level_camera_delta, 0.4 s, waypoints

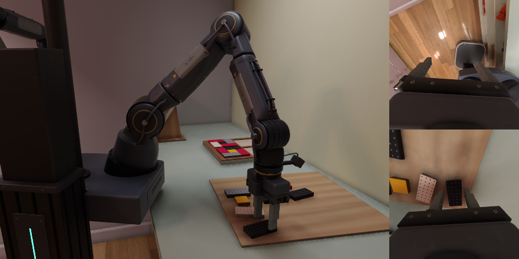R 177 395 625, 0 100 0, 41 0 -91, 48. L -589 123 1153, 0 100 0, 99 0 -14, 110. Base. Camera 436, 0 25 97, 100 1 0

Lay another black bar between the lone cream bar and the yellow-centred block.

R500511500500500500485 L500500500 B500500500
